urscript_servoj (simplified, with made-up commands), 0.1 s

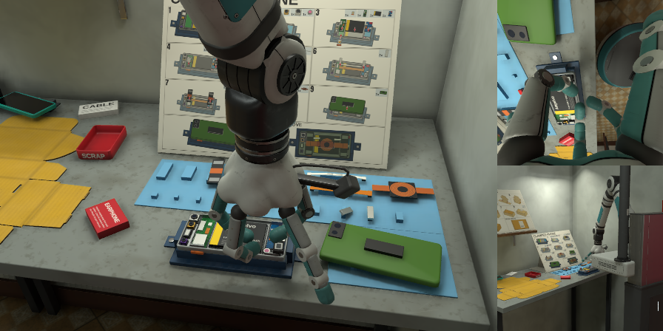R joints 15 25 124 4 31 -152, 476 -99 59, 1 3 -100, -69 73 1, 21, tips 0 -18 132, 112 -36 130, 11 15 133, -11 15 133, -112 -37 130. Torso joints 689. Base. Camera 81 -281 485, 74 37 -57, 42 -91 -4
servoj([0.2564, 0.4328, 2.1668, 0.0716, 0.5363, -2.6458])
rq_move(222)
set_thumb([0.000, -0.018, 0.132])
set_index([0.112, -0.036, 0.130])
set_middle([0.011, 0.015, 0.133])
set_ring([-0.011, 0.015, 0.133])
set_little([-0.112, -0.037, 0.130])
set_torso([0.689])
set_base([0.000, 0.000, 0.0000])

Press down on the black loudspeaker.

servoj([0.2350, 0.4079, 2.2031, 0.0250, 0.5279, -2.8248])
set_thumb([0.000, -0.018, 0.133])
set_index([0.112, -0.037, 0.129])
set_ring([-0.011, 0.015, 0.132])
set_little([-0.113, -0.037, 0.129])
